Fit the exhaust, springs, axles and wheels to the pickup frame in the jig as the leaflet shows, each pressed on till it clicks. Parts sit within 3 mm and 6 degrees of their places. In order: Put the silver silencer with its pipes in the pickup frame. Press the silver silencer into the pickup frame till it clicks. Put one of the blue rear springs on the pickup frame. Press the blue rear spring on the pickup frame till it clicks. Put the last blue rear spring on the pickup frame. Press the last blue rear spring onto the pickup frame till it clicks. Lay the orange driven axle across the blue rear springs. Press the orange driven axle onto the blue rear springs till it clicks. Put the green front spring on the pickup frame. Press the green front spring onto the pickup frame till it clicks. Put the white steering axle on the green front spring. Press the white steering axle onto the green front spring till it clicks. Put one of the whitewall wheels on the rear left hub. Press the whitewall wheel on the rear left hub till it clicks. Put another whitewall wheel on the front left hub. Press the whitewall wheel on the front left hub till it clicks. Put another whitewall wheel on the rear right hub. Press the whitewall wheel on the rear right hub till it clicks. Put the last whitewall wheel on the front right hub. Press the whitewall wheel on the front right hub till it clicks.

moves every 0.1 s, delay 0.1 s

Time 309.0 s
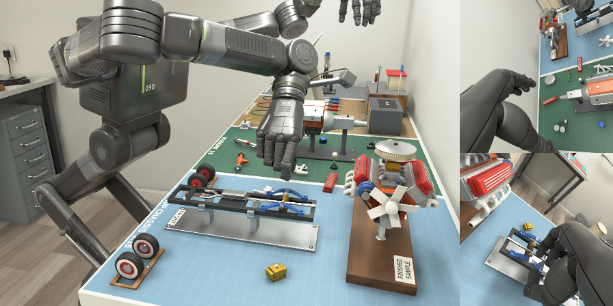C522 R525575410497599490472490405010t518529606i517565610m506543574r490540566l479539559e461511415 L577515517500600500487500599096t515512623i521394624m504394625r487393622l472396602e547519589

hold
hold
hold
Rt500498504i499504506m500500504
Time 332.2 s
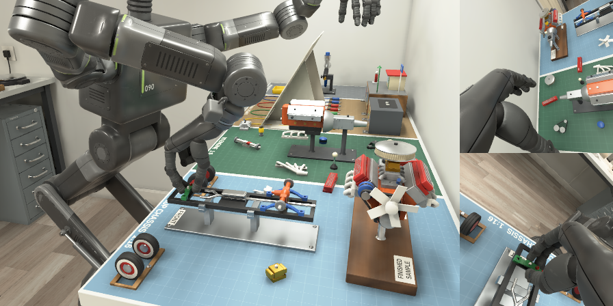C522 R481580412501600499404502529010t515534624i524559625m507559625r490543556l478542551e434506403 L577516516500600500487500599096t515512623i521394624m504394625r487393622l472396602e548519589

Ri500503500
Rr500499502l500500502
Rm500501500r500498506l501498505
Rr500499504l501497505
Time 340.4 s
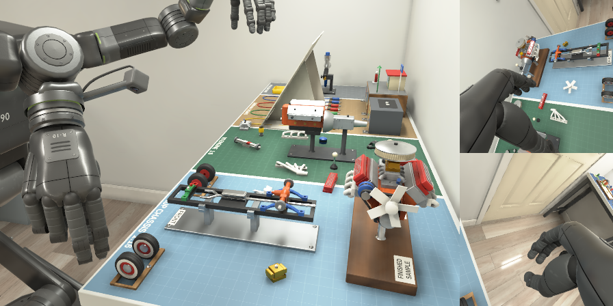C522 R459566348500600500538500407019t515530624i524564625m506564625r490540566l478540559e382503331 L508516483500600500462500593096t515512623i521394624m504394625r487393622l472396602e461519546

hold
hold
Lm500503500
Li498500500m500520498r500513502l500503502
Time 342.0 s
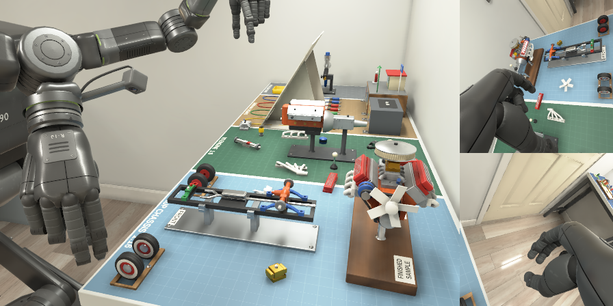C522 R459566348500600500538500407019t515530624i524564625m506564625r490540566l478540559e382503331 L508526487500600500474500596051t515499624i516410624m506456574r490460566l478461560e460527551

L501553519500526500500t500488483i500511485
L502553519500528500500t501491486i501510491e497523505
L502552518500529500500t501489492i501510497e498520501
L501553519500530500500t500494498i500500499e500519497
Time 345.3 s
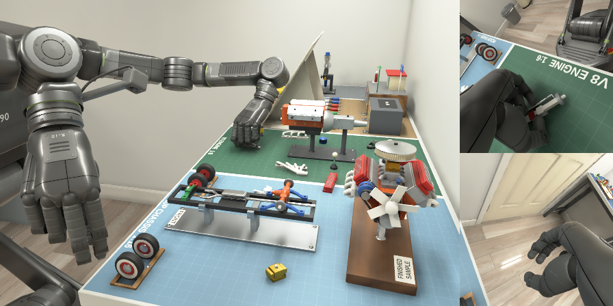C522 R459566348500600500538500407019t515530624i524564625m506564625r490540566l478540559e382503331 L510599508500600500569500572008t517470607i518437608m506457574r490460566l479461560e458554549

Lt500501500i500501500
Lt500499498i500502498m500500499r500500498l500500499
Lt501496498i501504498m500500497r500500497l500500497
Lt501496498l501500497
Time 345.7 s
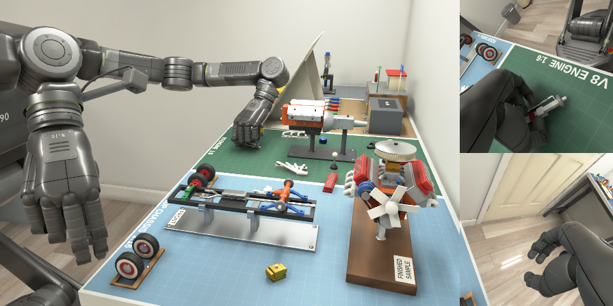C522 R459566348500600500538500407019t515530624i524564625m506564625r490540566l478540559e382503331 L510599508500600500569500572008t517471606i518439608m506457574r490460566l479461560e458554549

Lt501496499i501504499m500500497r500500497
Li500505498m500500497r500500497l501499498
Lm500500497l501500498
Lt500496498i501505498m500500497r500500497l500500498
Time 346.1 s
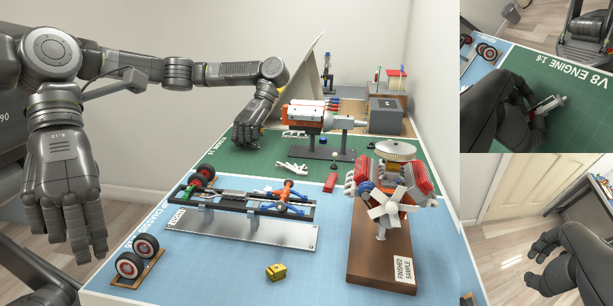C522 R459566348500600500538500407019t515530624i524564625m506564625r490540566l478540559e382503331 L510599509500600500569500572006t518469606i518440608m506457570r490460562l479460556e458554549

Lm500500497r500500497l500500498
L499497500
L499493500m500500497r500499497l500499498
L499487500
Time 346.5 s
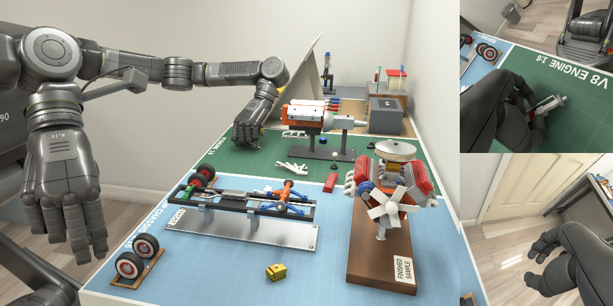C522 R459566348500600500538500407019t515530624i524564625m506564625r490540566l478540559e382503331 L510599508500600500569500572005t518468607i518439608m506457567r490460559l479460554e458554549

L499482500
L496477491499495500500m500499498r500499499l500499498e500491504
L493473478499489500500
L489473464500481500500
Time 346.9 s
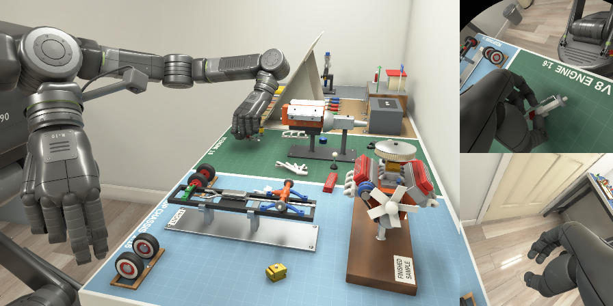C522 R459566348500600500538500407019t515530624i524564625m506564625r490540566l478540559e382503331 L509592507500600500568500574005t518468607i518439608m506456564r490459557l478459552e458552550

L485477452499475501500m500499499r499499499
L482480445499469501500
L482482443498465500500e495502508
L483484445498463500500e497499506
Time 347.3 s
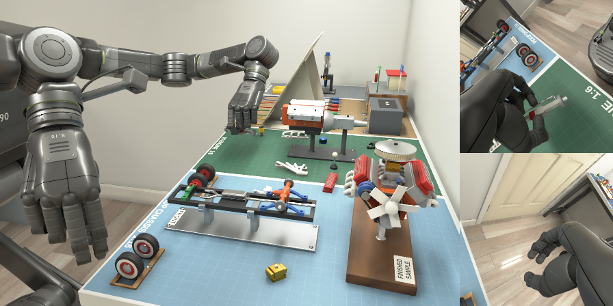C522 R459566348500600500538500407019t515530624i524564625m506564625r490540566l478540559e382503331 L504583489500600499539501592006t518468607i518439608m506455563r490458556l478458551e456552552

L483485447498463500500
L484485447498462500500
L484486447498462500500
L483487447498462499500
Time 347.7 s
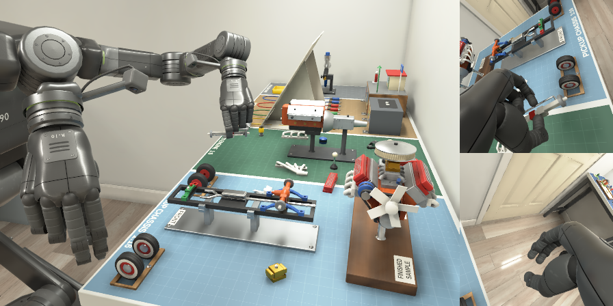C522 R459566348500600500538500407019t515530624i524564625m506564625r490540566l478540559e382503331 L497576464501600498481502598006t518468607i518439608m506455563r490458556l478458551e458551551

R499499500 L483487447498462499500
L483486446498462499500
L483487445498462499500
L483489443499463499500
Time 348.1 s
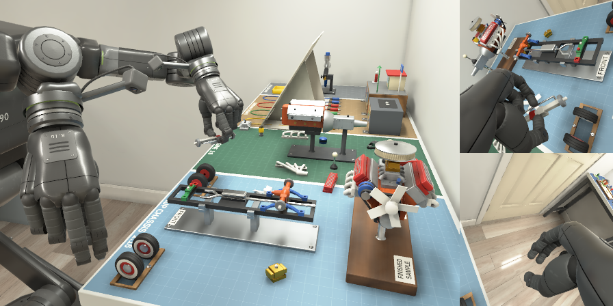C522 R459566348500600500538500407019t515530624i524564625m506564625r490540566l478540559e382503331 L491571441503600497434504575006t518468607i518439608m506455563r490458556l478458551e466549532

L482491441499464499500e513488417
L483498446499469499500
L486507456499476499500e498493437
L491516473500483499500e496494461
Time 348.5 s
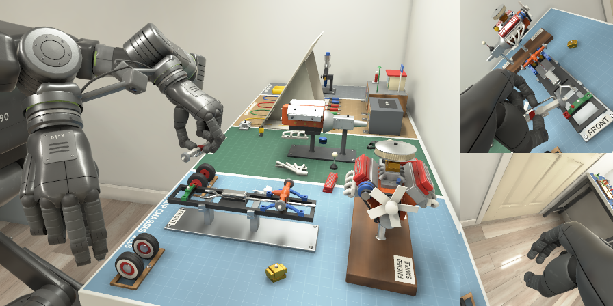C522 R459567348500600500538500407019t515530624i524564625m506564625r490540566l478540559e382503331 L485570418505600498407506537006t518468607i518439608m506455563r490458556l478458551e469545501

L496519488500489500500e497497481
L499514498499494500500
hold
hold
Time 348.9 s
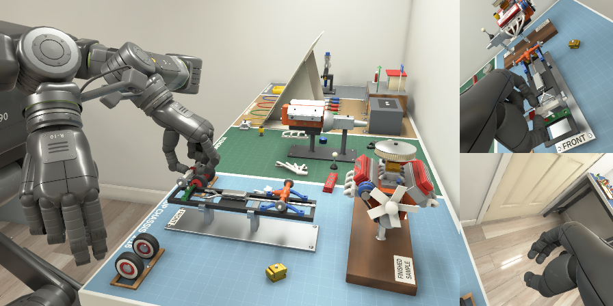C522 R459566348500600500538500407019t515530624i524564625m506564625r490540566l478540559e382503331 L483576413506600499403506523006t518468607i518439608m506455563r490458556l478458551e469545496

hold
hold
hold
L500499502
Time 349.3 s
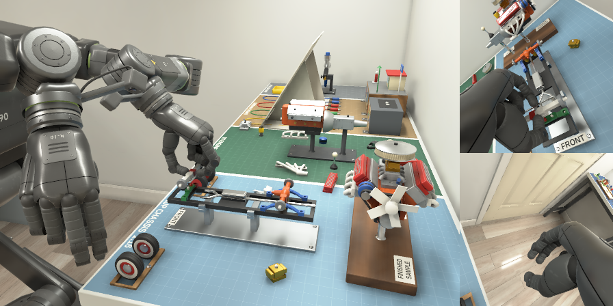C522 R459566348500600500538500407019t515530624i524564625m506564625r490540566l478540559e382503331 L483576412506600499403506523006t518468607i518439608m506455563r490458556l478458551e469545496

hold
hold
hold
L497501500500499499500
L495503499500497498500
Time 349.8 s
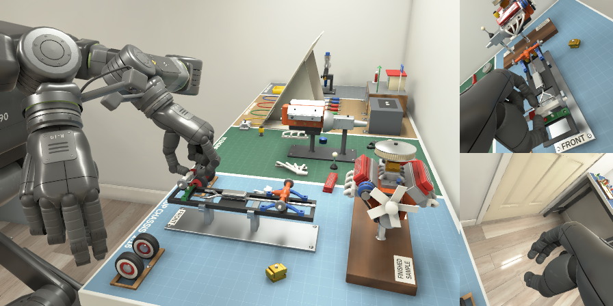C522 R459566348500600500538500407019t515530624i524564625m506564625r490540566l478540559e382503331 L483576413506600498403506523006t518468607i518439608m506455563r490458556l478458551e469545496

L496504499
L498503500
L499503501
L499502501
